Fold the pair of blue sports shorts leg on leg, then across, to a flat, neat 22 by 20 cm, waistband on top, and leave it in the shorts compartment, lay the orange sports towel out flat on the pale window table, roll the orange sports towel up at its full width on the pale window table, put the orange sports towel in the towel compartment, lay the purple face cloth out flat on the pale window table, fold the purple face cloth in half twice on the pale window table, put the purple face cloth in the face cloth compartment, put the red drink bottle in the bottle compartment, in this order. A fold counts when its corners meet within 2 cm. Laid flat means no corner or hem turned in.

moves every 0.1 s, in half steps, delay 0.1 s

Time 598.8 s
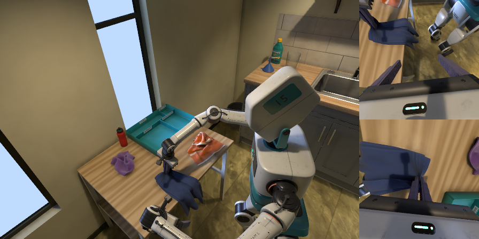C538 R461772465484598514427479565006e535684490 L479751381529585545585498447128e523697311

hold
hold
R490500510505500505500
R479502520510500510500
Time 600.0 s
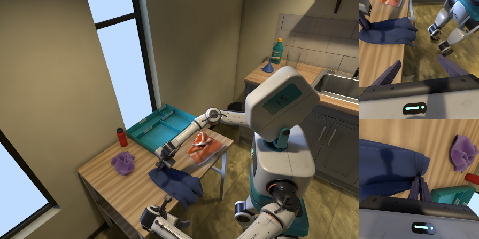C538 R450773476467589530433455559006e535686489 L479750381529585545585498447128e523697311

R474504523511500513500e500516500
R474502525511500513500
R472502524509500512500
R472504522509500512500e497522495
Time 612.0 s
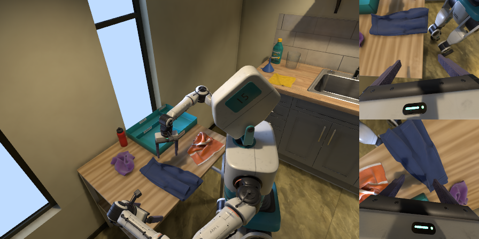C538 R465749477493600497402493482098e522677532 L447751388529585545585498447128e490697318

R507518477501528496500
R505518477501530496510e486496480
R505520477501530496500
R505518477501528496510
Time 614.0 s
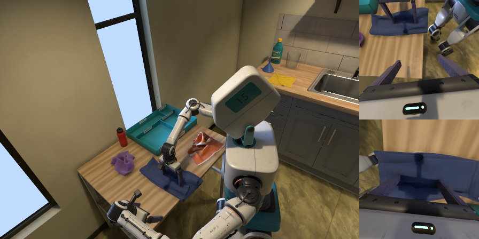C538 R470781457501600500425500566128e509687515 L447751388529585545585498447128e491697318

hold
hold
R506500508
R514500518500498500500
R518500521500496500500
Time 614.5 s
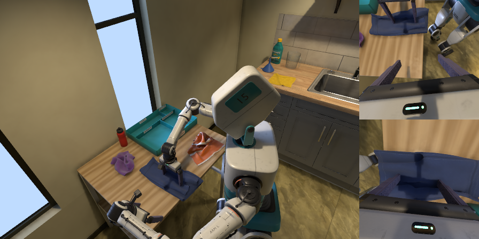C538 R471781457500600500425500566128e509687516 L447751388529585545585498447128e491697318

R518500521500496500500
R518500521500496500500
R518500521500496500500
R518500521500496500500
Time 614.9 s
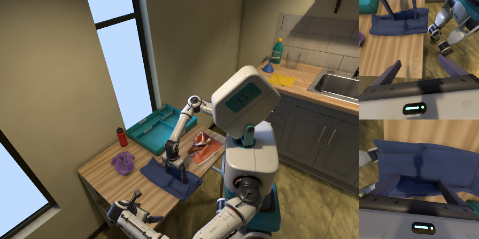C538 R475781462500600500423500564128e512686521 L447751388529585545585498447128e491697318

R518500519500496500500
R518500519500494500500
R518500519500494500500
R518500521500494500500
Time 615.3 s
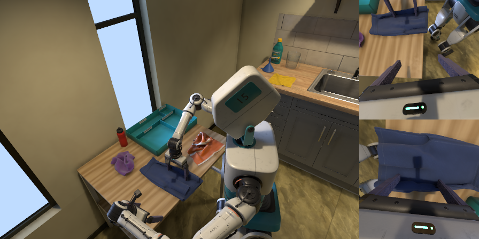C538 R479781466499600500420500560128e515685526 L447751388529585545585498447128e491697318

R518500521500492500500
R518500519500492498500
R518500519500492498500
R518500521500492500500
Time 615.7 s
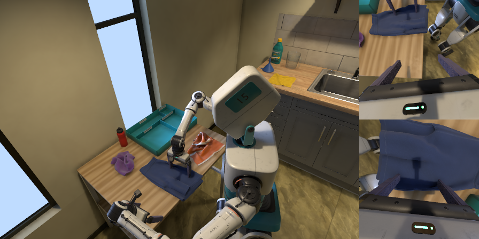C538 R483781471500600500417500556128e519685530 L447751388529585545585498447128e491697318

R518500521500494500500
R518500519500494500500
R519500517500492500500
hold
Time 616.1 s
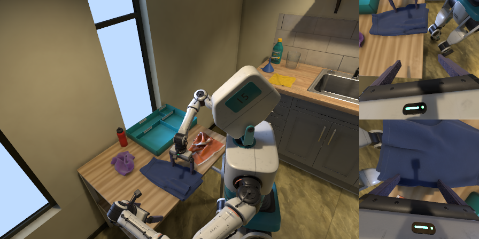C538 R487781475499600500414500551128e523684535 L447751388529585545585498447128e491697318

R503500503
hold
hold
R501492502 L514500509492490498491
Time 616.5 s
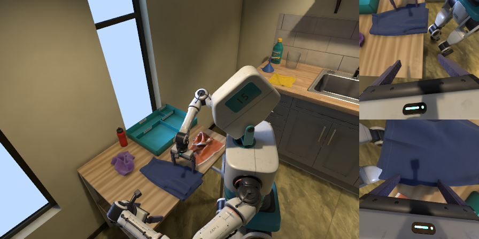C538 R488781476499600500413500549128e524684536 L447751388529585545585498447128e491697318

R503482503 L529500517486480497482
R503476503 L534498520484476498500
R503476503 L532500520482476498473
R501480502 L532500522482476496500
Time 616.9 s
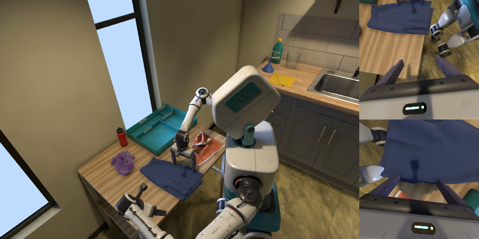C538 R489777477499600500413500549128e525683537 L452751391525588540591493458110e492696316

R499480504 L531500524484476496491
R499480504 L531500524484476496500
R499480504500500498493 L531500524484476496494
R495480505500502498500e502486499 L529500525486474497500
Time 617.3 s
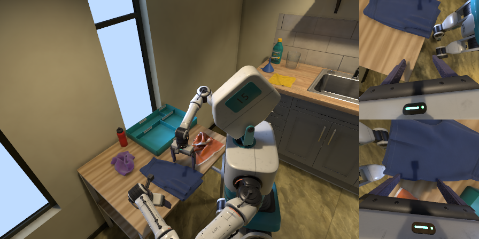C538 R489772478500600500413500549128e527681538 L460751397520593532597486480086e492693316

R488480506500504500484e502486499 L529502525488474499494
R479480510500504500500e500492498 L529504525488474499500
R470480514500506500490e500492498 L529506527490472500495
R461480518500506500500 L528510529490472498500
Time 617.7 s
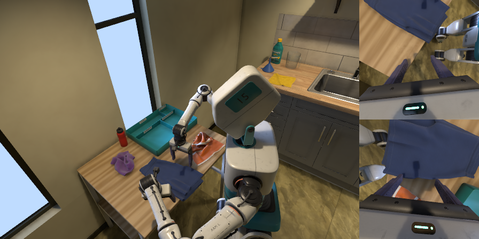C538 R485767479500600500414500552104e527678538 L466751402514596526599485502075e491691318

R455480518500506500491 L528512529490472498494e487484520
R448480519500506500500 L526514531490472500500e484484525
R446482522500506500491 L526514531490472500495
R442486521502506500500 L527516533490472500500
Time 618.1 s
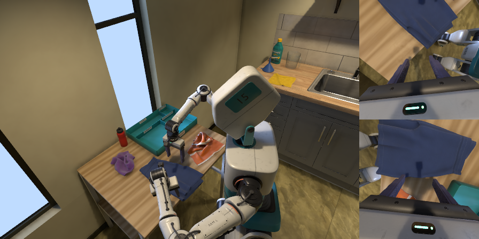C538 R475763484501600499417501556086e526677536 L472754409509597521596486525064e488689322

R442490521502506500491 L527516533490472500495
R444494520500504500500 L525516533490472500500
R446496518500506500491 L525518534490472500497
R445498516500506502500 L524520536489474502500
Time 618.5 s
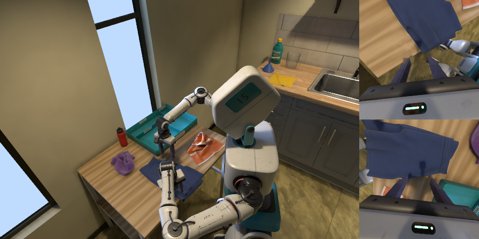C538 R462761488501600500420501559069e522678532 L478758416505599514588489546056e483687331

R443500516501506502491 L522522536489474502497
R443500518501508502500 L522526538489472502500
R441500517501508502491 L522530540489472502497
R439502517500506500500 L521530544489472502500
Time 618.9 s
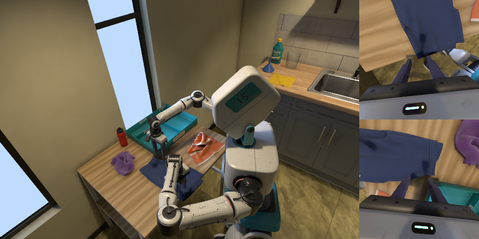C538 R450761492501600500423501564051e516681526 L483763425502600506577495564050e478687344

R442500513500506500500 L519528541489474502500
R464500506 L511518523e495498540
L504506507500496500500
hold
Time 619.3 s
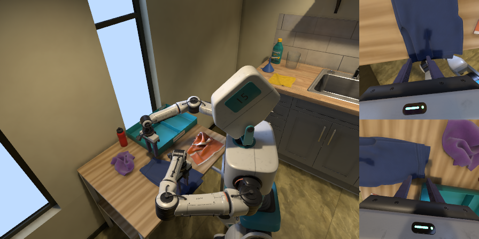C538 R440761494502600499425502566050e510685517 L486768431500600500567500575050e475687358

R500500502
L496500501500500500493
L486508509
L478516517500500500487
